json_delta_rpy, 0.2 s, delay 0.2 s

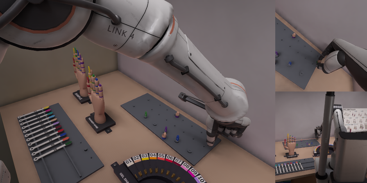R 816 97 52, 0 1 -100, 91 40 0, 2, tips 21 49 176, 22 82 178, 9 62 91, -14 59 80, -31 59 73. Base. Camera 372 -213 548, 34 77 -54, 92 -40 2

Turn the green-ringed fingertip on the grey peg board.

{"arm": {"position": {"x": 0.3, "y": -0.7, "z": 2.9}, "rotation": {"roll": -0.2, "pitch": 1.4, "yaw": -6.3}, "grip": 0.00}}
